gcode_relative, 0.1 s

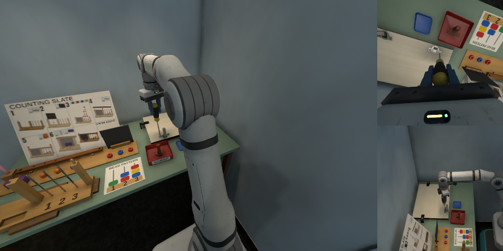R 590 26 202, 0 0 -100, -37 93 0, 31. Base. Camera 4 113 515, 74 -34 -58, -42 -91 0

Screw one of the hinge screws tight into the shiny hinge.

G91 G1 X0.0 Y0.0 Z0.0 A-0.1 B0.0 C12.3 S0.1
